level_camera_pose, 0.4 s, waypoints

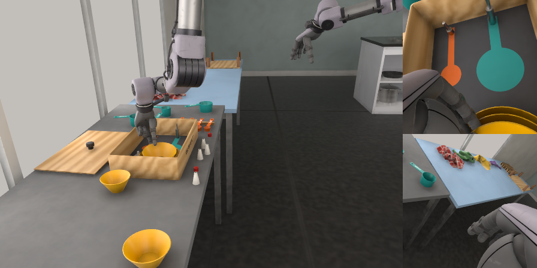R 431 233 1376, 0 100 0, -38 0 93, 96, tips 15 -12 123, 26 105 124, 5 106 125, -16 106 122, -40 102 103. L -201 490 1109, 20 89 -42, 31 -46 -83, 1, tips 15 -39 124, 21 -55 125, 5 -54 125, -12 -43 56, -28 -40 51. Base. Camera 573, -1 38 92, 100 4 0
R608558594500600500462500593096t500500500i500500500m500500500r500500500l500500500 L450623527520589458531454417001t500500500i500500500m500500500r500500500l500500500 B500500500

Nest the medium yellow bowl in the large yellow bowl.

L450621527520589458531454417023t500513500i501488500m500487500r500501505l501503506
